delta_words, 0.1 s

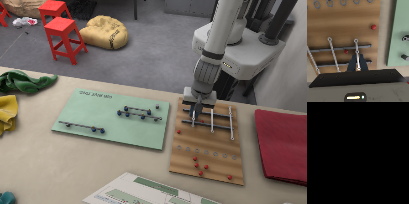R 175 619 450, 1 100 0, -98 1 18, 11. Base. Camera 650, 2 77 63, 100 -2 0

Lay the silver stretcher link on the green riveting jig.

R right 0 close 11 B500500500
